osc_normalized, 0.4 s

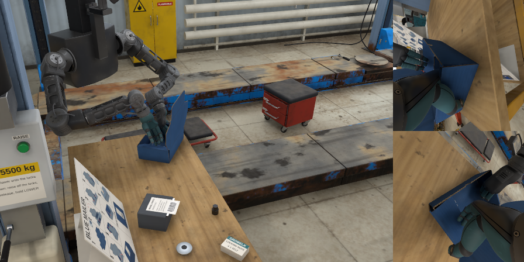R 578 -152 919, 66 -32 -68, -28 73 -62, 59, tips 15 11 124, 20 88 125, 4 83 126, -13 83 122. L 524 62 845, 61 40 -68, -32 91 25, 4, tips 18 -43 122, 21 -63 125, 5 -61 124, -13 -57 121. Base. Camera 1614 -1296 1879, -49 71 -51, 82 57 1

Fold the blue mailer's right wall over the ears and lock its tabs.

[0.010, -0.029, 0.017, 0.072, 0.027, -0.001, -0.52, 0.005, -0.038, 0.000, 0.004, 0.036, 0.000, 0.000, 0.038, 0.000, 0.000, 0.039, 0.000, 0.000, 0.000, 0.000, 0.000, 0.000, 0.000, 1.00, 0.000, 0.000, 0.000, 0.000, 0.000, 0.000, 0.000, 0.000, 0.000, 0.000, 0.000, 0.000, 0.000, 0.000, 0.000]
